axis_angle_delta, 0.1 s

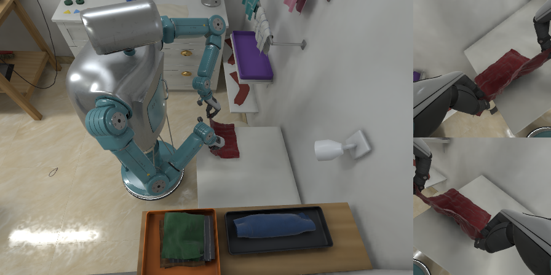R 409 -41 105, -26 8 -96, 95 22 -23, 0, tips 14 41 125, 19 52 126, 5 47 124. L 366 145 106, -20 -19 -96, -94 -23 24, 0, tips 15 -43 124, 20 -52 126, 5 -47 125. Base. Camera 401 -573 1079, -2 51 -86, 98 17 8

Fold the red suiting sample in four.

right position: 0.0 0.0 0.0; thumb: 0.3 2.0 -0.7; index: 0.1 -1.4 -0.6; middle: 0.0 -0.5 -0.2
left position: 0.0 0.0 0.0; thumb: 0.1 -1.7 -0.7; index: -0.1 1.4 -0.6; middle: 0.0 0.6 -0.4
base: 0.0 0.0 0.0
